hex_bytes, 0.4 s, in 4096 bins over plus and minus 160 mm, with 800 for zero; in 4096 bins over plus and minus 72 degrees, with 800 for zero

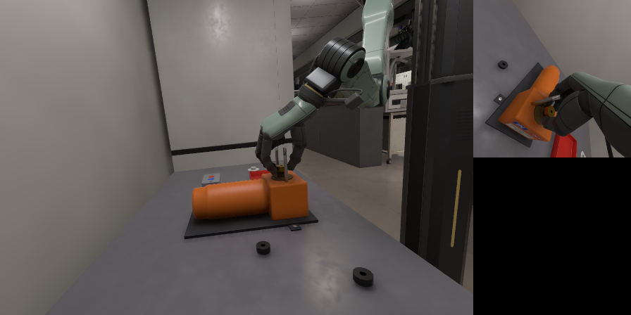R 101 131 525, 0 94 34, -100 1 -1, 24, tips 21 34 148, 31 78 149, 7 77 150, -14 52 68. Camera 260, -2 19 98, 100 10 0

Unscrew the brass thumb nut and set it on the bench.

80180D7FB9097FEAD6CB57E27CD8097F37E280D80D7DA7FF80D7D9899
